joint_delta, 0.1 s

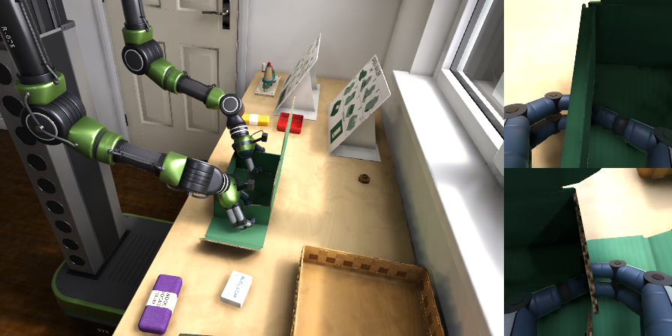R joints -4 -3 79 50 -50 56, 545 -132 11, 59 -3 -81, -1 -100 3, 0, tips 0 -4 125, 12 8 130, -12 10 130. L joints -10 -4 81 40 -49 67, 531 115 11, 54 9 -83, 1 -99 -10, 9, tips 0 13 126, 12 -13 130, -12 -13 129. Torso joints 680. Base. Camera 650 -796 698, -14 79 -60, 98 21 5

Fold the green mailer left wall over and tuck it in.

R500501485511505488500t500512492i500486492m500485492 L496496466533549434498t500500500i500507498m500500501 T498 B500500500
